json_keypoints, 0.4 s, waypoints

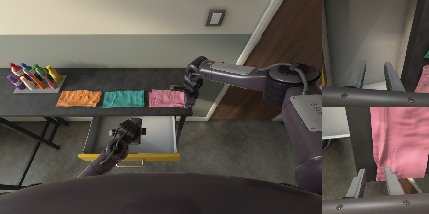R 572 -145 900, 8 0 -100, 100 0 8, 34. L 405 112 894, 37 0 -93, 93 0 37, 33. Base. Head 0 57. Camera 124 0 1569, 54 0 -84, 0 -100 0
{"right": {"points": [562.4, -144.7, 1019.4, 545.7, -145.1, 897.6, 599.1, -145.0, 902.1]}, "left": {"points": [359.8, 111.9, 1005.0, 429.1, 112.1, 903.5, 380.1, 112.4, 883.8]}, "base": [0.0, 0.0, 0.000], "head": [0.000, 1.002]}

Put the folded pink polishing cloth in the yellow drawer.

{"right": {"points": [577.6, -149.3, 1002.7, 558.8, -149.7, 881.2, 611.8, -149.5, 884.6]}, "left": {"points": [505.2, 62.7, 1021.3, 549.5, 62.7, 906.7, 497.3, 62.8, 898.7]}, "base": [-0.1, 0.0, 0.000], "head": [0.001, 1.001]}
